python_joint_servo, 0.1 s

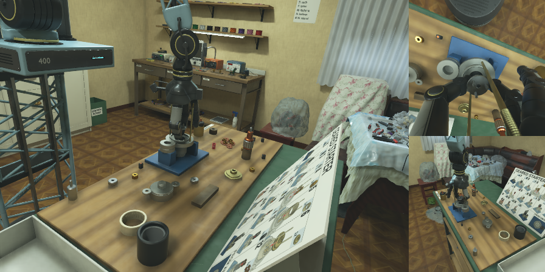R joints 2 38 16 127 -23 17 -69, 550 118 116, -1 6 -100, -20 98 6, 14, tips 0 -20 175, 30 95 176, 0 17 176, -30 95 176. Torso joints 629. Base. Camera 913 -564 426, -35 86 -38, 91 41 10
arm.servo_j([0.037, 0.661, 0.281, 2.221, -0.403, 0.299, -1.196])
arm.gripper.move(0.014)
arm.move_thumb(0.000, -0.020, 0.175)
arm.move_index(0.030, 0.095, 0.176)
arm.move_middle(0.000, 0.017, 0.176)
arm.move_ring(-0.030, 0.095, 0.176)
torso.move(0.629)
base.move(0.000, 0.000, 0.000)

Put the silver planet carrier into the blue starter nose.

arm.servo_j([0.041, 0.661, 0.284, 2.219, -0.401, 0.301, -1.198])
arm.gripper.move(0.037)
arm.move_thumb(0.000, -0.034, 0.176)
arm.move_index(0.030, 0.112, 0.166)
arm.move_middle(0.000, 0.032, 0.177)
arm.move_ring(-0.030, 0.112, 0.166)
